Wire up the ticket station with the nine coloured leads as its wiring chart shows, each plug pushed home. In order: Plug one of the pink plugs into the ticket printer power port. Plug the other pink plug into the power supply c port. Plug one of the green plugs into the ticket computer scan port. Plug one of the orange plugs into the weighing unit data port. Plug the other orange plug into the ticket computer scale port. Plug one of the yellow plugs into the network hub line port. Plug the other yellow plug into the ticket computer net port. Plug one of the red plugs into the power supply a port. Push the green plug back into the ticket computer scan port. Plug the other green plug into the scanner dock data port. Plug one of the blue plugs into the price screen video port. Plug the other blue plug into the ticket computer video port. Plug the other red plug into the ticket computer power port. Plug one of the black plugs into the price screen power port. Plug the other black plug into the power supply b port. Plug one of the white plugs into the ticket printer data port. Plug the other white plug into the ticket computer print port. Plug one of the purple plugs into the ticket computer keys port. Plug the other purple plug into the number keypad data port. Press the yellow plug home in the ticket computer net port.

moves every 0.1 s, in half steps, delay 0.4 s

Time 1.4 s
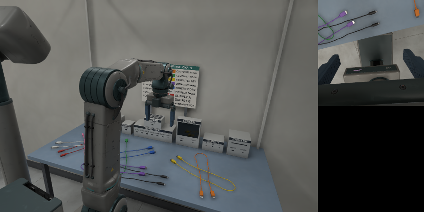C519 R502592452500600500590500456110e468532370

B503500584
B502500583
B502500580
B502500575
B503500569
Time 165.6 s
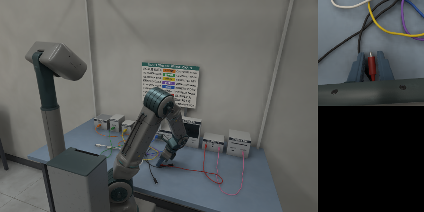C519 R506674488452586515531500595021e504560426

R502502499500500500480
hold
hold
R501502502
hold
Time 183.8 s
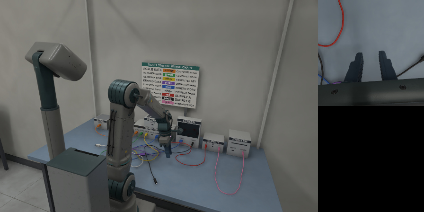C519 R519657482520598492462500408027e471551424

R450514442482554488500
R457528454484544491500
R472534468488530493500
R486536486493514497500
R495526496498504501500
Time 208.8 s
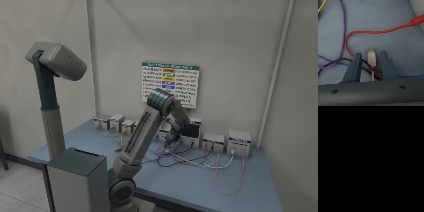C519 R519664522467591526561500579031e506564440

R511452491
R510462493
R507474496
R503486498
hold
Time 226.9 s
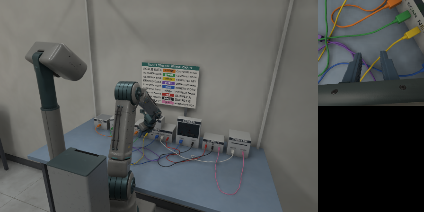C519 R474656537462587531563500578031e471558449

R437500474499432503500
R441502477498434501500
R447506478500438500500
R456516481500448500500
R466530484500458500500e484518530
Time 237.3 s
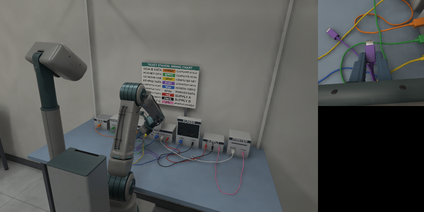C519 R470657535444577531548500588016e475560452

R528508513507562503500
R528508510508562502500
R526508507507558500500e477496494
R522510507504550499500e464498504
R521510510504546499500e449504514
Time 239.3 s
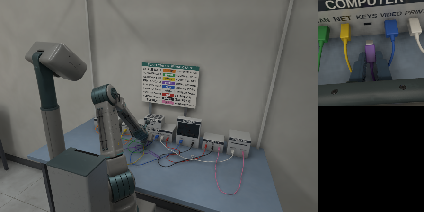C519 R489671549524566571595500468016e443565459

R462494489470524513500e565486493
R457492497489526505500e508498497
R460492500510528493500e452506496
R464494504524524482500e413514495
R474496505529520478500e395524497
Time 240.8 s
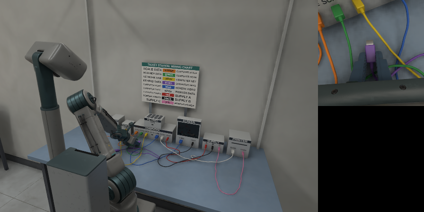C519 R470674541550566556575500434016e418572451

hold
hold
R498490497493500504500
R496482493486500512500
R501482494481500518500
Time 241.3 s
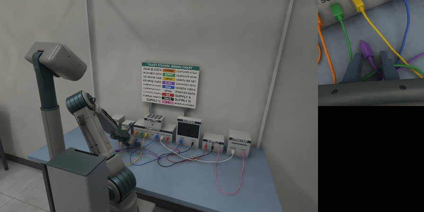C519 R470674541549566557575500434031e418572451

R502486499479500519500
R502488503479500519500
R502490503479500519500
R502492503483500514500
R502494503488498511500
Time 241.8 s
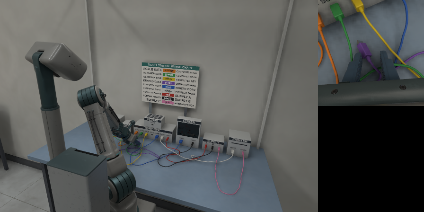C519 R470671540545574551575500434031e433564451

hold
hold
hold
hold
hold
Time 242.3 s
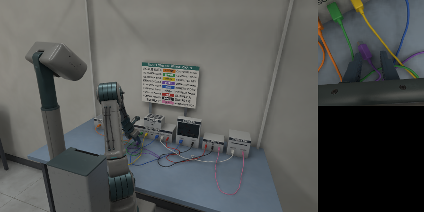C519 R470669541534586538575500434031e451560453

R497476499500492500500
R497456499498482501500
R496458498498468501500
R493482497500456500500
R492500498500456500500
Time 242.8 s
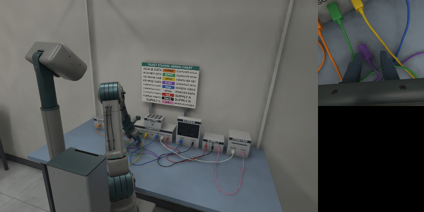C519 R470668541533586538576500435031e451560453

R495506496501464502500
R497514499501476502500
R498520497500486500500
R497516499
hold
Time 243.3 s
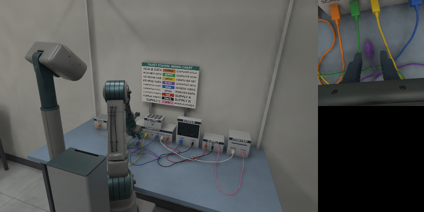C519 R469662541520587546592500462031e459556445

hold
hold
R506506501498500508500
R509512503497500517500
R515516504497502521500
R511516505497502521500
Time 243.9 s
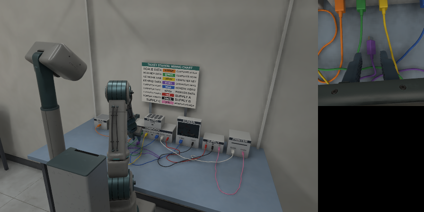C519 R468665541515587548595500470031e461557446

R508512504500502522500
R502506503504502524500
R498500501508500526500
R495500503508500523500
R497510509505500516500e558516505
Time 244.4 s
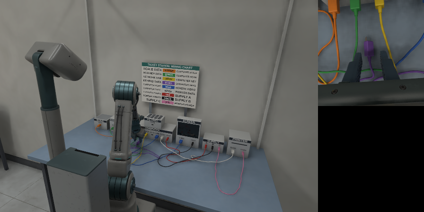C519 R471668542504589546594511469031e470558449

R494520516e533518521
R495522518e515516526
R497520514
R500512507
R501506504500500500469
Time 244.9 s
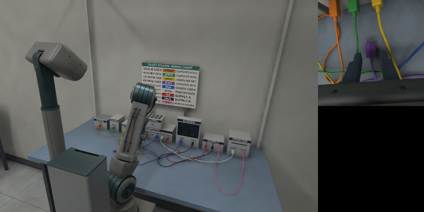C519 R471669543488586550590530469031e488560449

hold
hold
hold
hold
hold
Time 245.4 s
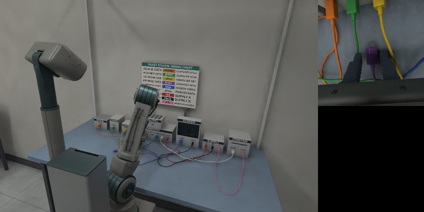C519 R470673546487586550590531469030e490563453

R503472501e516496480
R511446502499500496500e520492465
R545446511498502475500e496488476
R574468521495504456500e466490503
R580496526490504444500
R571512525489504443500
R550520522486502442500
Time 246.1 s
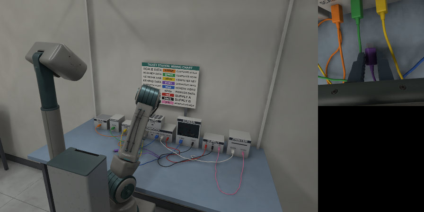C519 R471668546488586550590530470020e492562450

R532518515483500442500
R519508507481500443500
R513500501482500444500
R508496497486500457500
R503496498491500472500
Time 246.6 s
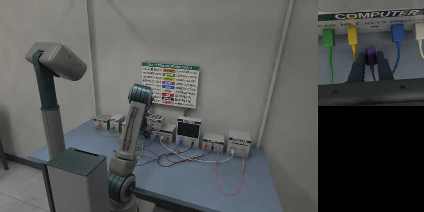C519 R488666552528586542593486467020e482563457

R503498498496500486500
hold
hold
hold
R500500500
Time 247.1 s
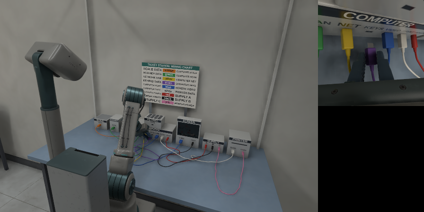C519 R491667552561573532579446471020e474569468

hold
R501498509
R503496515499500498500
R503496519
R505496518
R507496522500502500500
R509500521
R507502522500500500500
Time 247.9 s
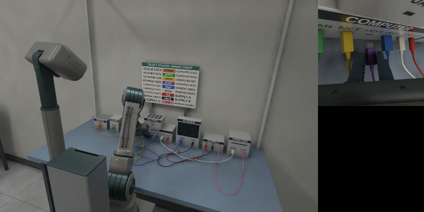C519 R491667554563571531578443472020e473570470

R508500523
R509500521
hold
hold
R502500503
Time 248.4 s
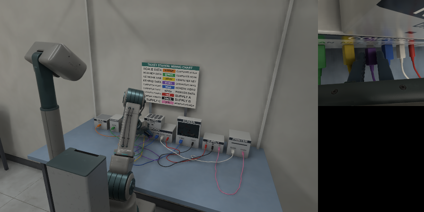C519 R492666558564571529577443472020e474572473

R501500497
R499500496
hold
hold
R499500496499500498510
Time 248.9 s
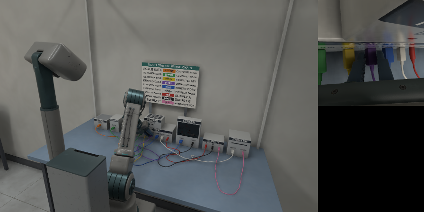C519 R493666559563572529577443472020e474573473

hold
hold
hold
R488490493500498500500
R466470482502492499500
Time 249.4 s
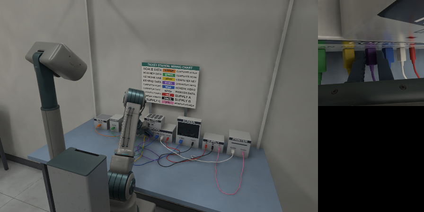C519 R493666559563571530577443472023e474572473

R442456464509472499500
R429458447518444498500
R431472440519434504500
R451488451514446514500
R464498467510460522500
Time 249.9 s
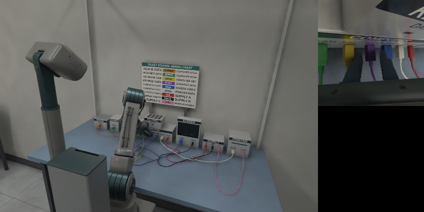C519 R490663557563571532578443473029e473570470

R468498473510466527500
R467496472510466527500
R473500474505470523500
R478502478502476518500e523494470
R480500484501480516500
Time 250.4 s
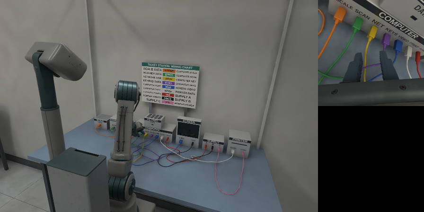C519 R475657545536567565587450504030e470556446

R483498485501482516500
R482500483499482517500
R482500483499482517500
R483498485501480516500
R480498484501480516500
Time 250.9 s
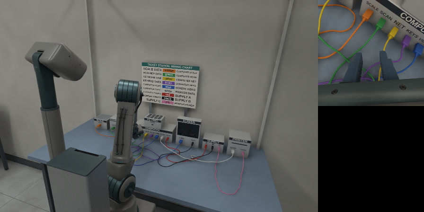C519 R468657539506567574591467523030e474554435

R473500477497470524500
R460498469489456531500
R460492464488448532500
R457494464489438519500
R457496468492430506500e606590523
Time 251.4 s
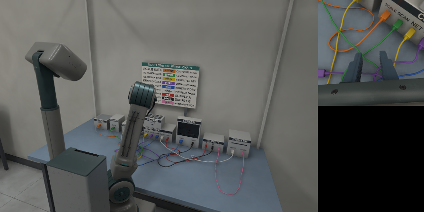C519 R464657534484567573590480539030e489556431

R465500475491426494500e563568547
R469502482491426487500
R473508489492430484500
R479514490494438484500
R483526492497448485500
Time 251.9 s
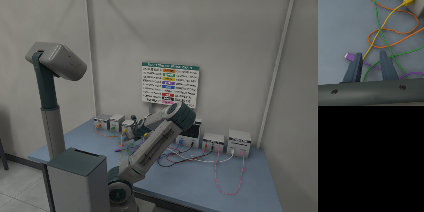C519 R454655525443567547563500577030e528576430

R488538493499460488500
R492540496498476494500
R498534497
R499520498
hold
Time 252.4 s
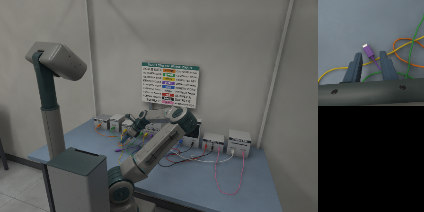C519 R448658522436577507510500599030e531587448

hold
hold
R496504501500490500500
R491508501500478500500
R488512503500472500500
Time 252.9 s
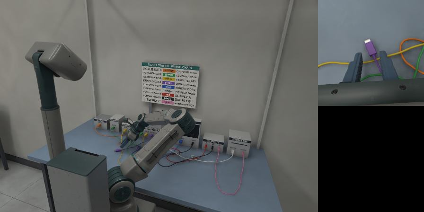C519 R447665522438579499499500600030e531591454

R487512502500470500500
R486518500500470500500
R483524499500474500500
R483526497500482500500
R485524496
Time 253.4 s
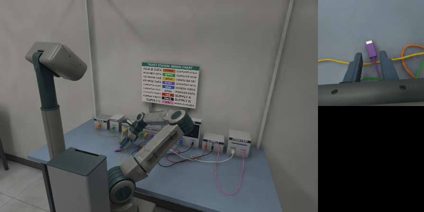C519 R445667522439579490484500599030e531595459

R491516497500498500500
R496508498
hold
hold
R500500500502500499471
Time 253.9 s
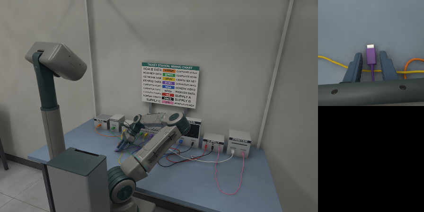C519 R441673521441578480468500595030e529601468

hold
hold
hold
hold
hold
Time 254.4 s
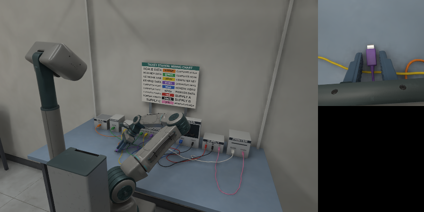C519 R441674521442579481468500595016e529602468

R501466502
R505432504500506500500
R515414512500526500500
R528418520498546501500
R537438526498558501500
R542462530500564500500
R544478531500566500500
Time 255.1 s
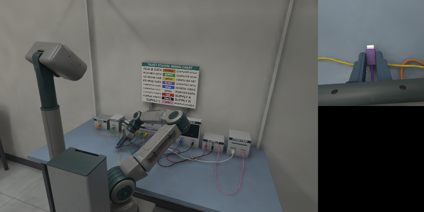C519 R441665522441579483472500596016e528598466

R546480530501566502500
R548480528501566502500
R549480527500566500500
R549480527499566498500
R550480529502566499500
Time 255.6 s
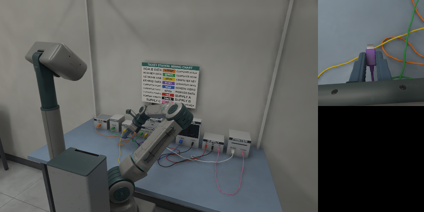C519 R451652529440579516526500597016e527582447

R552480528502566499500
R553480525500566500500
R553480525500566500500
R553480522501566497500
R552480521501566497500
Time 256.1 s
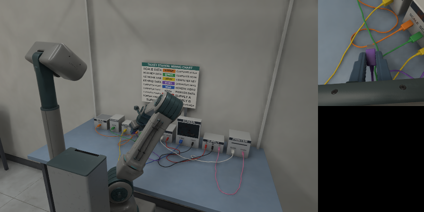C519 R464647536459578547576500565016e513566433

R551480519501564497500e402480505
R549482520500560500500e438492512
R549488520500556500500e461498521
R542502527502548499500e478504536
R538522535501538497500e495512551
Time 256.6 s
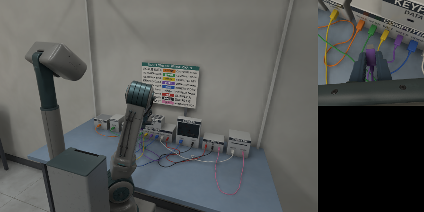C519 R477642542493578562599500511016e485554429

R530534535499524498500
R518532527
R507520514
hold
hold
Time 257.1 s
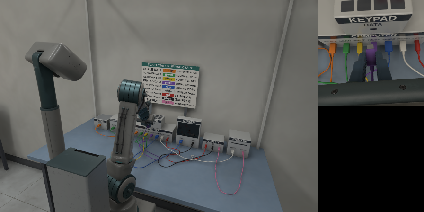C519 R489643550519578560595500470016e476554436

hold
hold
hold
R504498507
R508494516
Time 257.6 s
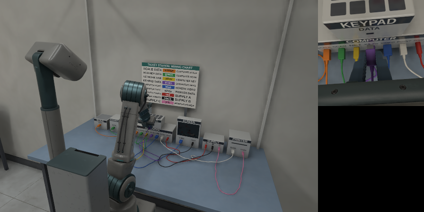C519 R490646553520578559595500468016e478556442

R509492521501502502500
R508494519
R506496520
R507500522
R507500522
R508502523
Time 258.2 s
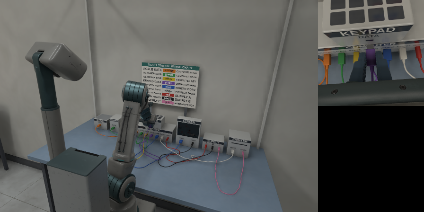C519 R492645556520578559594501467016e479557444

R509502521
hold
hold
R502500503503500498500
R499500496
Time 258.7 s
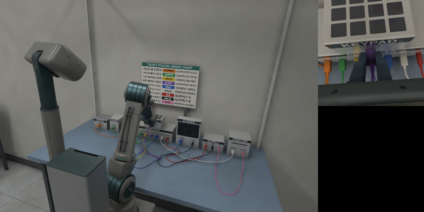C519 R493645559520579558594500467016e481558447

hold
R499498496
R499498496
hold
hold
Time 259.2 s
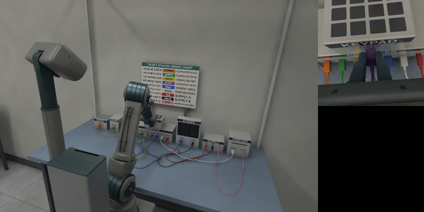C519 R493645559521577560594500467016e480558447

R499498496498500501510
hold
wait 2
R497494495
R490472478502500499500
R482458466503500498500
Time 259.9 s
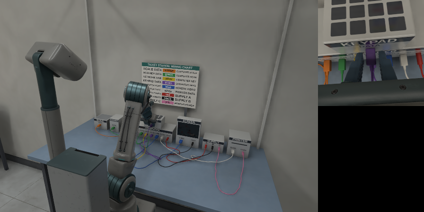C519 R493645559520578559594500467026e480558446

R476472471509500496500
R471498485516500495500
R467510490517500493500
R465508490517500493500
R471514493518500495500
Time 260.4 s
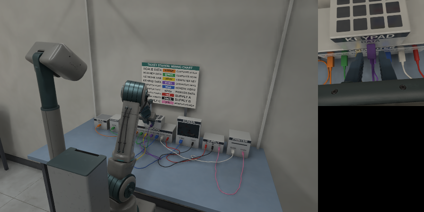C519 R491640555521577560595500467026e477556441

R478528500516500495500
R483538504512500497500
R486540507512500497500
R487540509512500497500
R494552513508500497500e529520551
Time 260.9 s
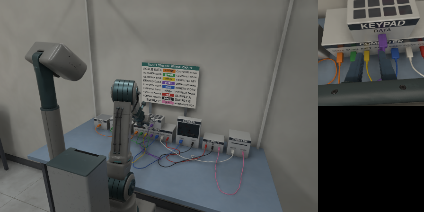C519 R483641552525566571594500467026e469554437

R505558516
R511552512
R506534508
R502516503
hold
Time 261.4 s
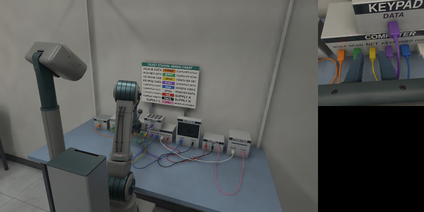C519 R479652554527558577595500467026e471557446

R500500500
hold
R501502502
R502508511
R506514520
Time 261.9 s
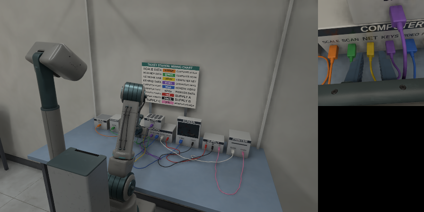C519 R481660556527557577594500467026e475560454

R509518525
R509516525
R506514520
R505510516
R503504508
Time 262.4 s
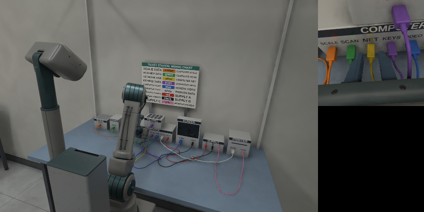C519 R482662559527558577594500467026e476562456

hold
R500500500500500500474
hold
hold
hold
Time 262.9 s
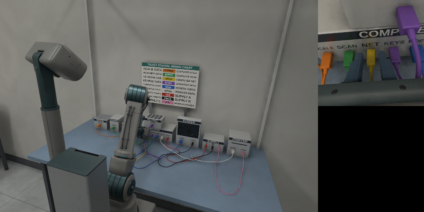C519 R483665563527558577594500467026e478565461

hold
hold
R502500506
R503500512
R504500514
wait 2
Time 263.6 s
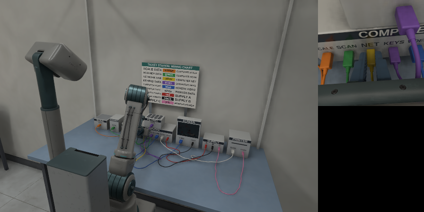C519 R483665563527558577594500467014e478565461

R501500504
R498500497
R498500494
hold
hold
R499500496500500500510
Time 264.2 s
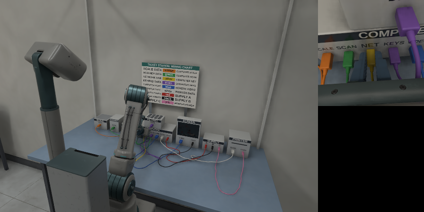C519 R483665563527558577594500467014e478565461

hold
hold
R500500500
R494490487
R483474463498500501500
